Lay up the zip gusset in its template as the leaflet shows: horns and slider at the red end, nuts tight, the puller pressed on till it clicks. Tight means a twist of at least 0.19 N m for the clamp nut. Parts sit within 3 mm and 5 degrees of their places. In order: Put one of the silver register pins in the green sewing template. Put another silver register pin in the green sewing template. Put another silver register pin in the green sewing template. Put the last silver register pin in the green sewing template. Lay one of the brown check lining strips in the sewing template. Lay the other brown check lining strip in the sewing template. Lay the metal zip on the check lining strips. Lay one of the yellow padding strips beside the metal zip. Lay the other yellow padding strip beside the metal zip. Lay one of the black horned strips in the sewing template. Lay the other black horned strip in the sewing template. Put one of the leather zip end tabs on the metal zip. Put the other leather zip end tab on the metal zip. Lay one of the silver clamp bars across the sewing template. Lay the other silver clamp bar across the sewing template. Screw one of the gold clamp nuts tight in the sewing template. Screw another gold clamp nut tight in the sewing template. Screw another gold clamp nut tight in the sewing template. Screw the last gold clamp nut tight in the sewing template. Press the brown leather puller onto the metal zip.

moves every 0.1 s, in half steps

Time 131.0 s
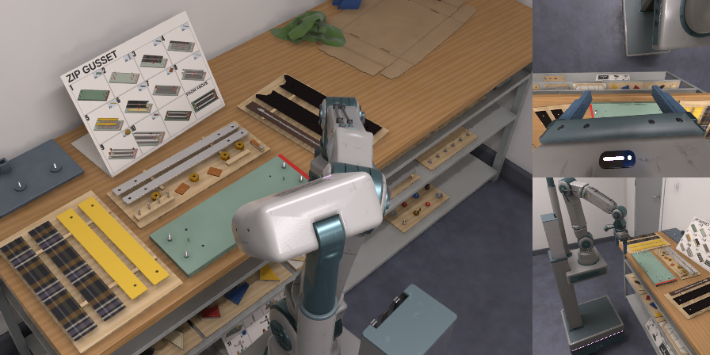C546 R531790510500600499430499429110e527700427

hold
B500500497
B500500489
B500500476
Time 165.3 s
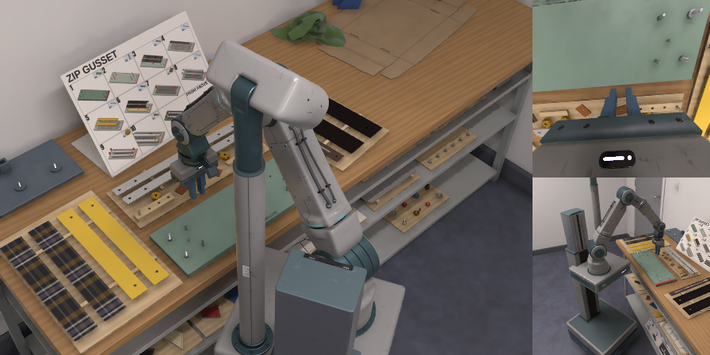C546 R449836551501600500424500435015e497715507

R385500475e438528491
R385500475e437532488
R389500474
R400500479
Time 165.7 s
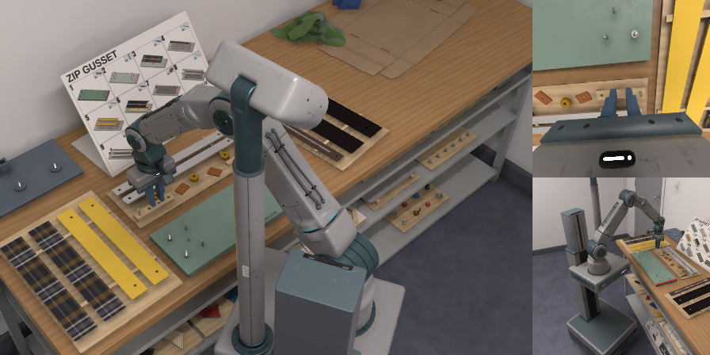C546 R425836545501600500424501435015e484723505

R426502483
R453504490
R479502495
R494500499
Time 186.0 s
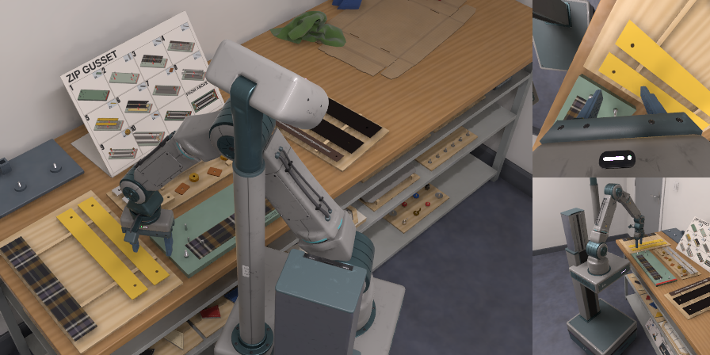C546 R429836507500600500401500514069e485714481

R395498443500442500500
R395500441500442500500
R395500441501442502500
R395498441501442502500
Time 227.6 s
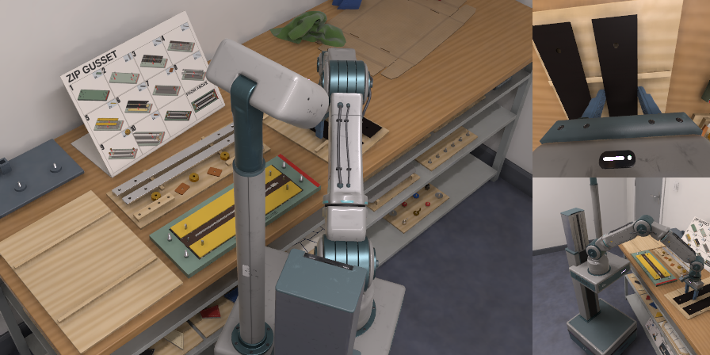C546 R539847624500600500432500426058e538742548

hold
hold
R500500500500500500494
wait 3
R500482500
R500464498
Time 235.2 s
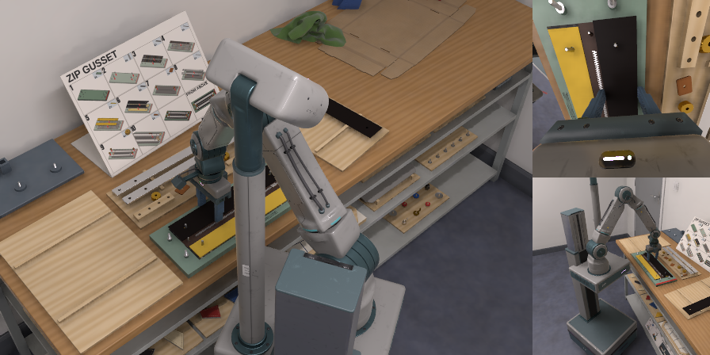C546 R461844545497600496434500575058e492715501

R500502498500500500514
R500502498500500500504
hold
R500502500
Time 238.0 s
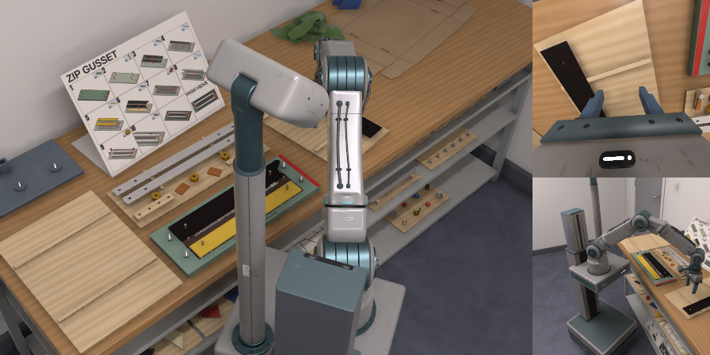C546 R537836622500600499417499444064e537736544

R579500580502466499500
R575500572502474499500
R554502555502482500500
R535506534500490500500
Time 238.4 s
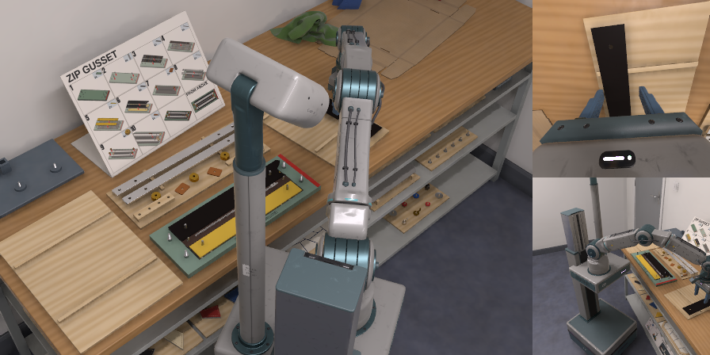C546 R553837638500600500432499427064e546752553

R516504517
hold
hold
hold
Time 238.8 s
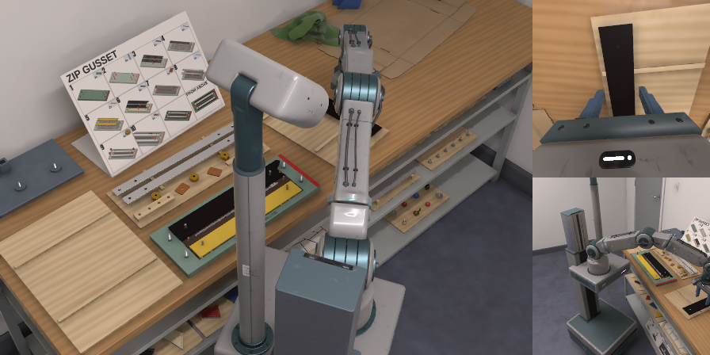C546 R554837640500600499432500426064e547755555

hold
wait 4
R500508500
R500518502
R500532502
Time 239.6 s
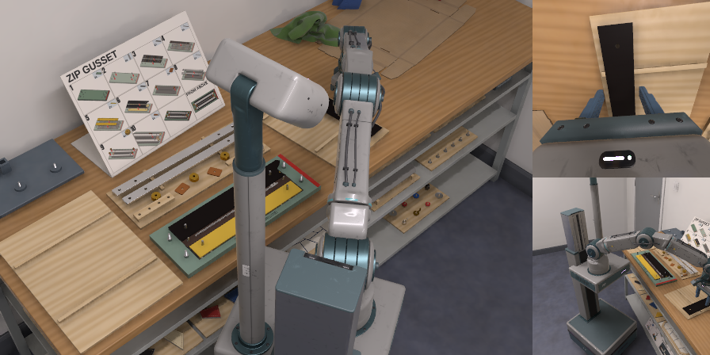C546 R554839640500600500432500427064e546756555

R500540502
R500536500
R500524500
R500510498
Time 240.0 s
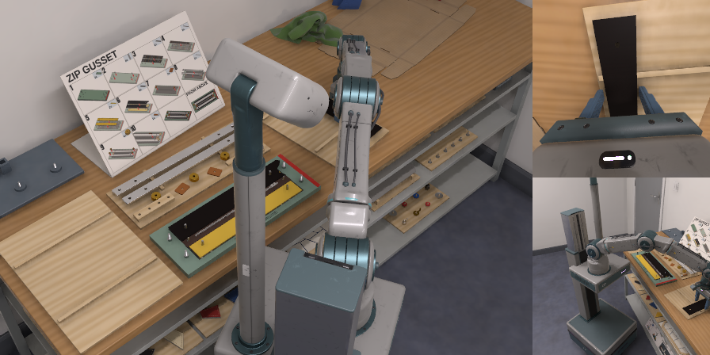C546 R553846640500600500432500427064e547759556

R500504498
hold
R500500500500500500489
hold
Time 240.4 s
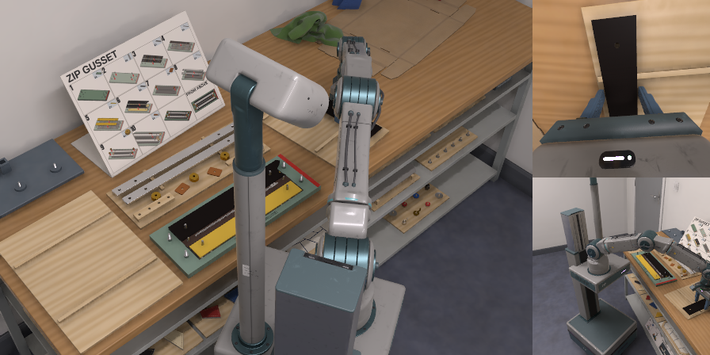C546 R554847640500600500432500427058e547759556

hold
hold
R500500500500500500494
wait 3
R500482500
R500464498
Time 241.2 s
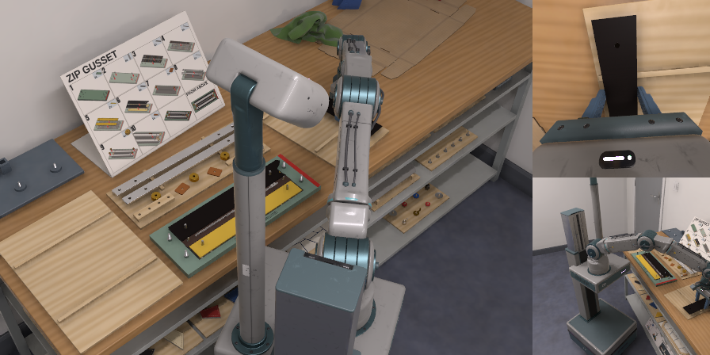C546 R553844640500600500432500427058e547759556

R496446493
R489442485500504500500
R470458462500510500500e477432469
R452480438500518500500e467418459
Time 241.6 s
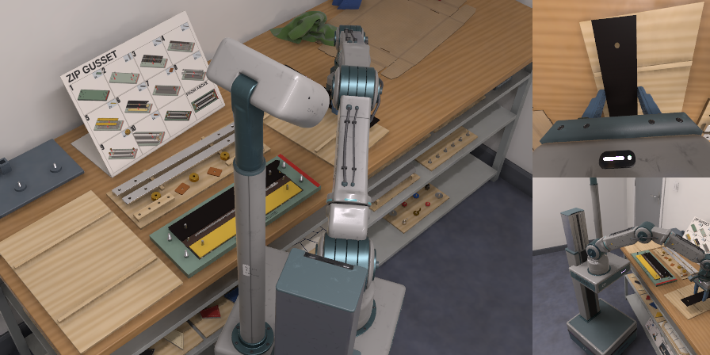C546 R549835634500600500428500430058e544748552

R438494418500528500500e461414449
R430500408500536502500e456418444
R427500405500542502500
R427500403500546502500
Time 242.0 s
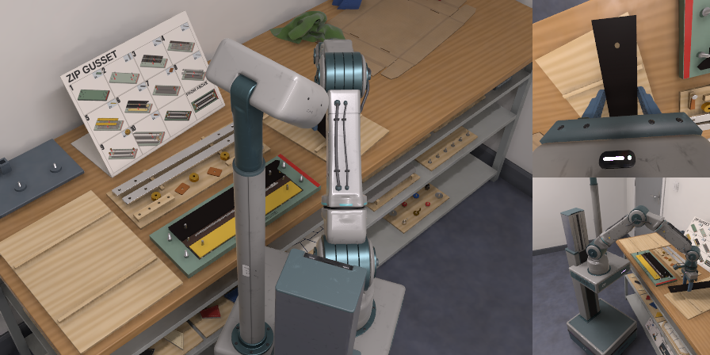C546 R536834617500600501414500450058e535730540

R427500403500548502500
R427500405500548502500
R425500405498548501500
R425500405498548501500
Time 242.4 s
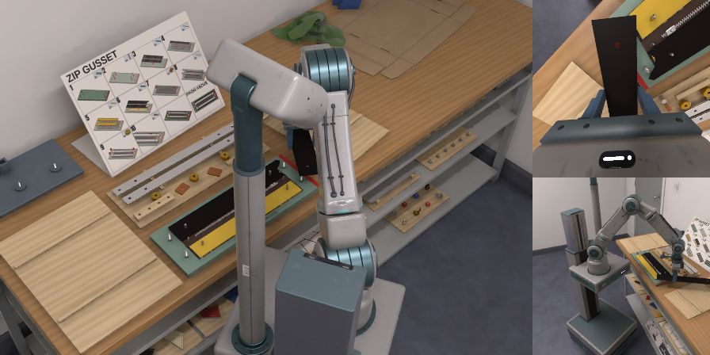C546 R520834595500600500401500485058e525719527

R427500403498548500500
R427500403500548500500
R427500405500548502500
R427500405500550502500
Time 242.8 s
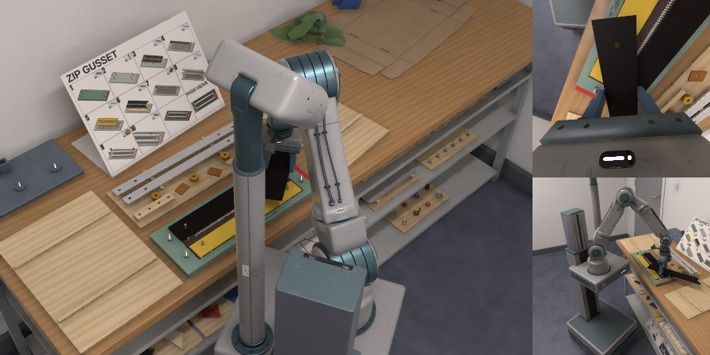C546 R504834574500600501402500521058e516712513

R427500405498550501500
R427500405498548501500
R427500405500546500500e466484440
R427500405500544500500
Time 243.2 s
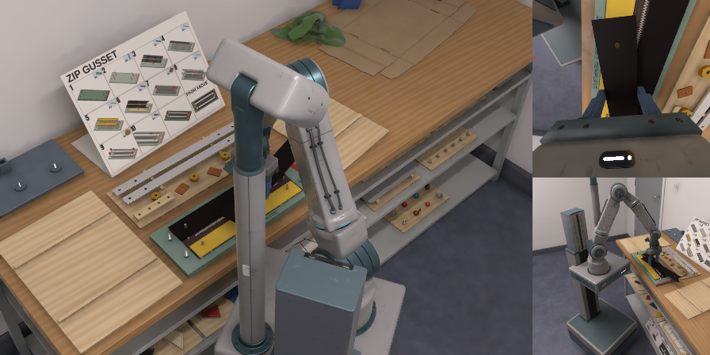C546 R487834550500600500419500559058e509707500

R427500405500538502500
R433502413500532502500
R447508431498522501500
R464516454498514501500
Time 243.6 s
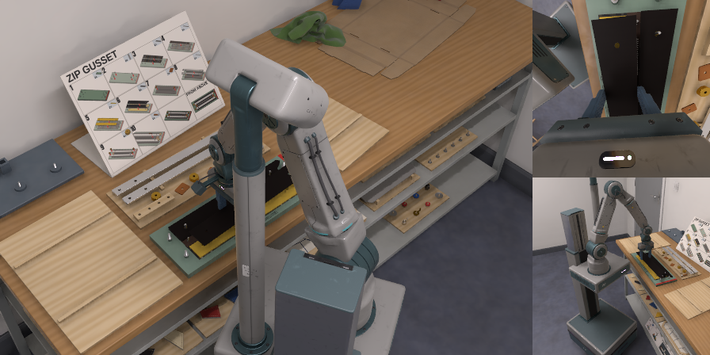C546 R474835533500600500433500574058e505705490

R483524477
R494524492500502500500
R500516500
hold
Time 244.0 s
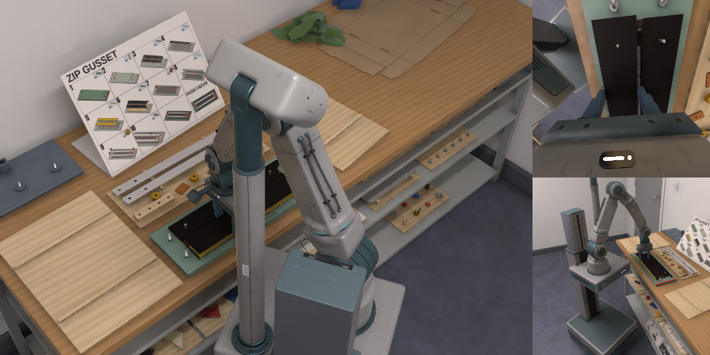C546 R472840532500600500435500576058e501707491

hold
R500498500
hold
hold
R500500500
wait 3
R500504500
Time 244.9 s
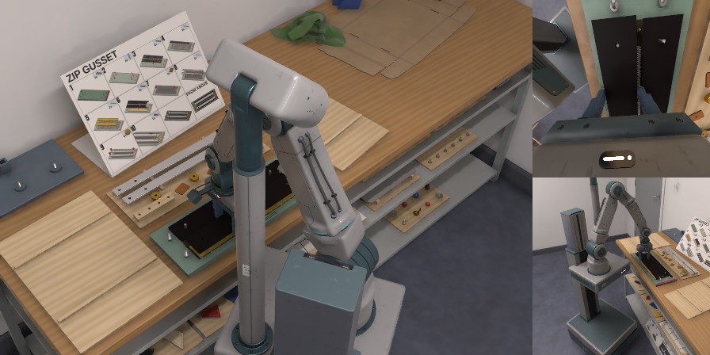C546 R472840532500600500434500576058e501707491

R500506500
R500508500
R500508500
R500508500
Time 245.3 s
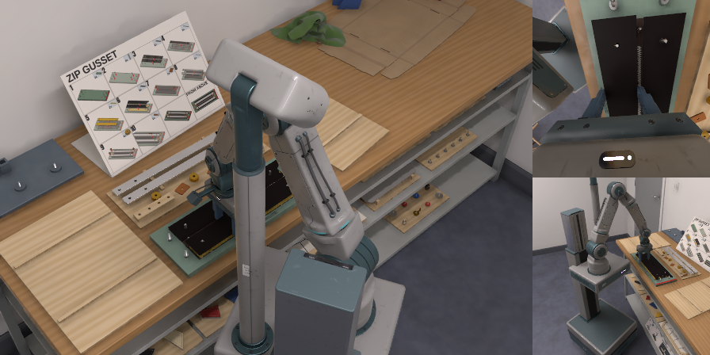C546 R472841532500600500434500576058e500708492

R500508498
R502508499
R502508500
R500508500
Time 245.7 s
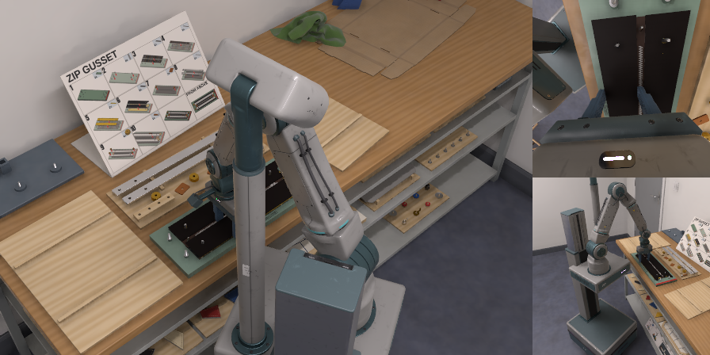C546 R472843532500600500434500576058e499709493

R500506500
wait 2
R500500500
hold
R500500500500500500514
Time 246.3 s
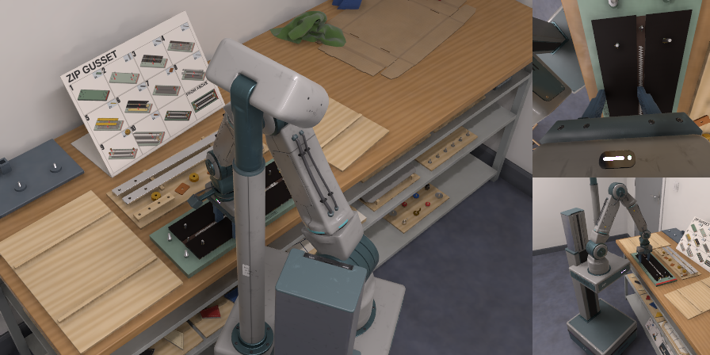C546 R472844532500600500434500576058e499709494

R500500500500500500504
hold
hold
hold
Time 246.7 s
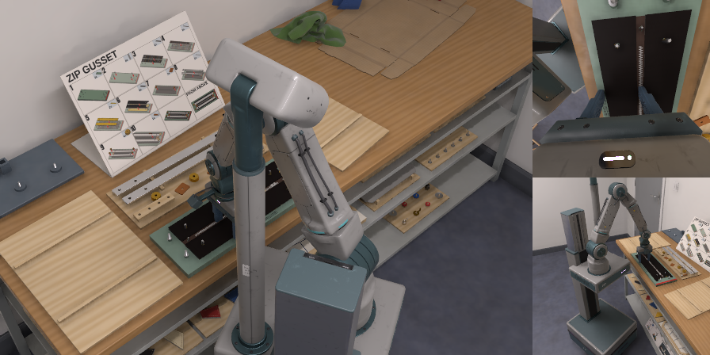C546 R472844532500600500434500576062e498709494

hold
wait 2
R500484500
R502468500
R500462508500498500500
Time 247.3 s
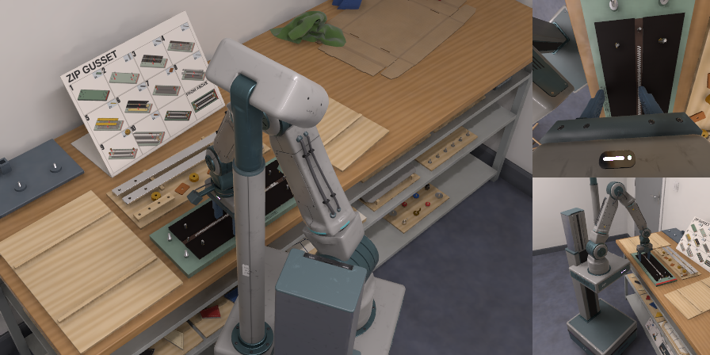C546 R472840532500600500434500576062e501707492

R497466522500494500480
R489480553500488500500
R486492581500482500500
R481500600500472498500
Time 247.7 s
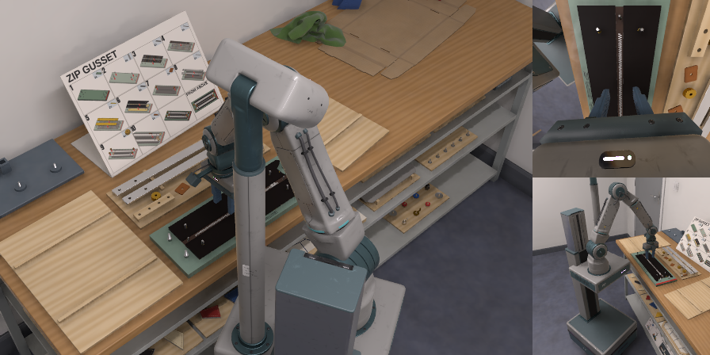C546 R470836542500600500428500570042e501708495

R478500610500464498500
R479500614500460500500
R479500614502460500500
R480502611502466500500
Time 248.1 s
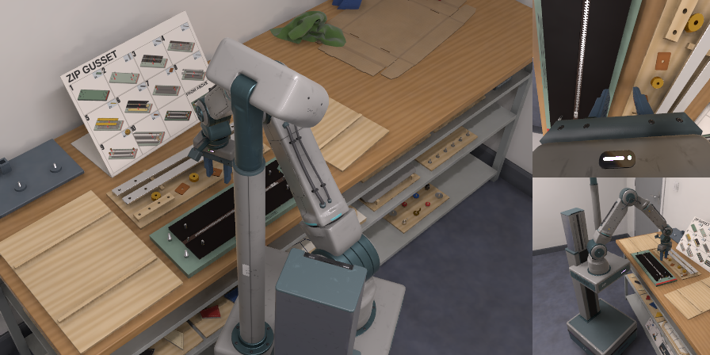C546 R465836570500600500410500543042e497717510

R481504600502472500500
R487512575500480500500
R491516545500490500500
R495510519502496500500
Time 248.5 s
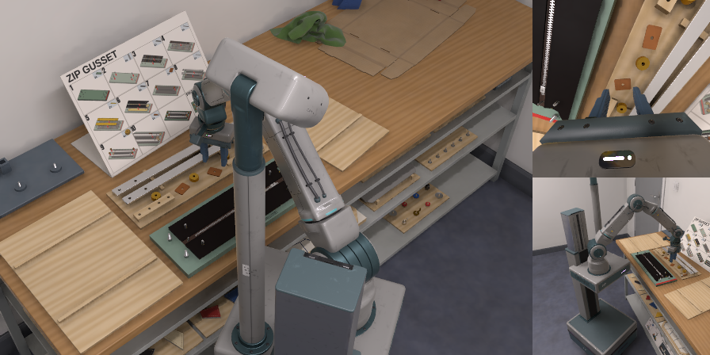C546 R462839584501600499405501531042e495726522

hold
hold
R500500500
hold
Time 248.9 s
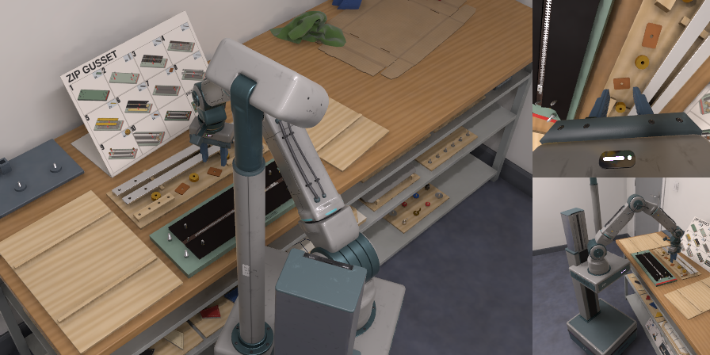C546 R462839584500600500405500531042e495726522

hold
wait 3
R500500498500488500490
R500500498500472500500
R500500500500450500500
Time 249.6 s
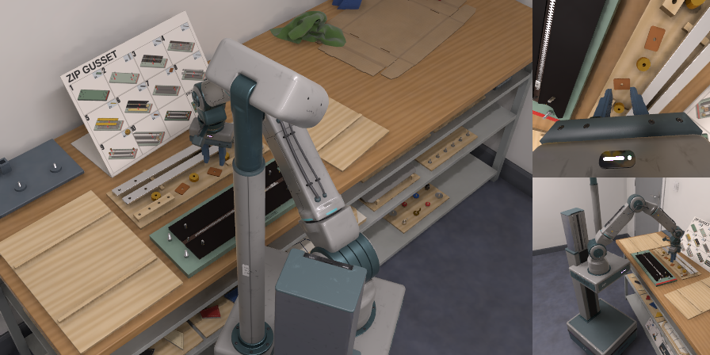C546 R462839584500600500402500521032e495726522

R500500500500428500500
R500498500500414500500e518500511
R500498500500408498500
R498500500500406498500
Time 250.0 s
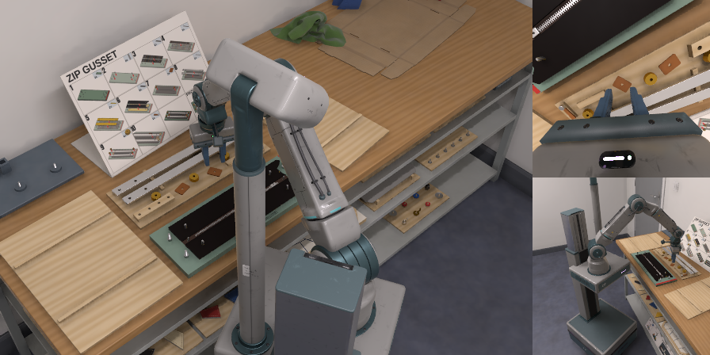C546 R461839584500600500408500461032e499726525

R500500500500406498500
R500500498500410500500
R500500498500420500500
R500500500500440498500
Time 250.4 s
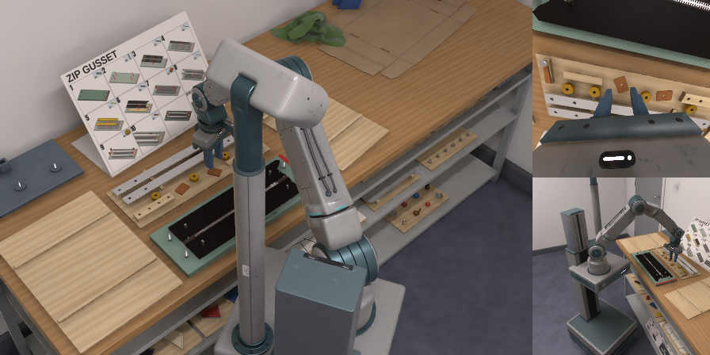C546 R461839584500600500452500412032e505726528

R500500500500462498500
R500500500500482500500
hold
hold
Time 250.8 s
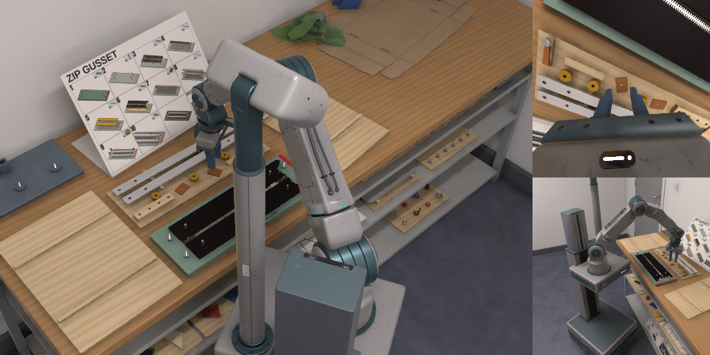C546 R461839584500600500469500405032e506726529

hold
hold
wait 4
R499508498
R499518498
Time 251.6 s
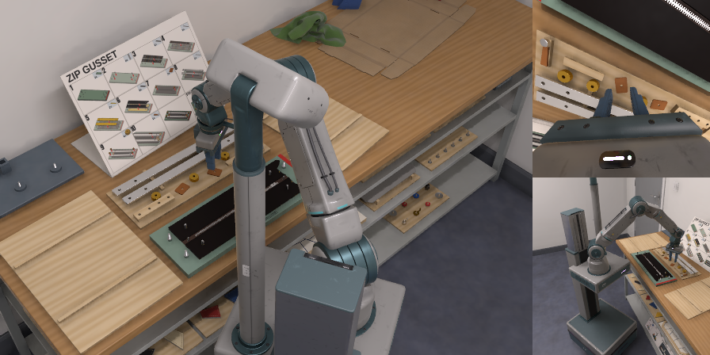C546 R461840584500600500469500405032e506726529

R500530500
R500538502
R500534500
R500524500
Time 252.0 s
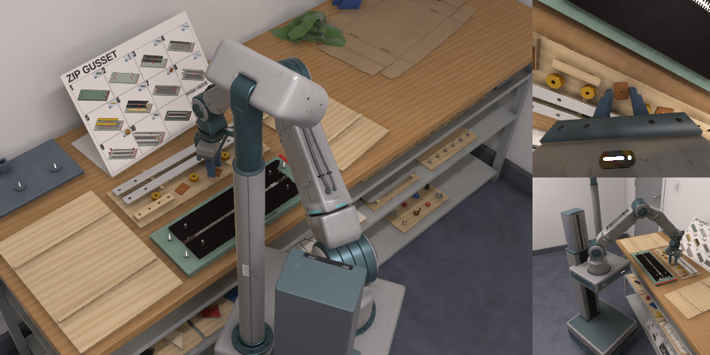C546 R461847584500600500468500405032e504730532

hold
R500502500
R500500500500500500489
hold
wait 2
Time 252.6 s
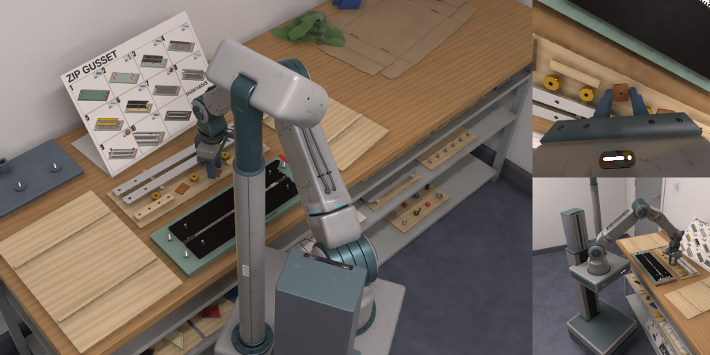C546 R461848584500600500469500405032e504731533

hold
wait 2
R500498498500500500494
hold
R500500500
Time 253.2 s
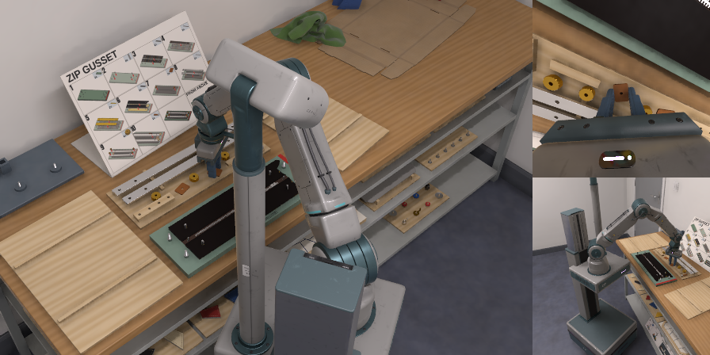C546 R461848584500600500469500405025e504730533

hold
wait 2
R500482500
R502464499
R516446496500504500500
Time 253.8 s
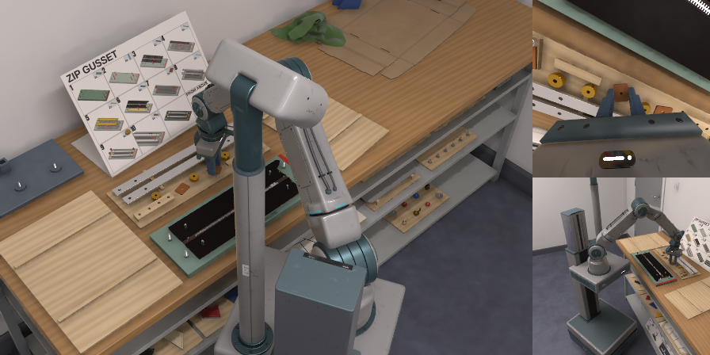C546 R461846584500600500469500405025e505729531

R535440492500510500500
R568458484500520500500
R596482479498528500500
R611496476498538500500
